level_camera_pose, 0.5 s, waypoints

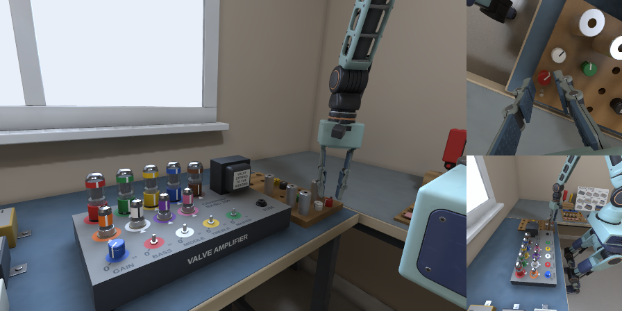R 272 233 602, -1 100 0, -98 -1 19, 33. Base. Camera 297, 1 24 97, 100 -5 0
R568558400499600500402499519033 B500500500

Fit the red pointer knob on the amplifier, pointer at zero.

R568563400500600500402500519009
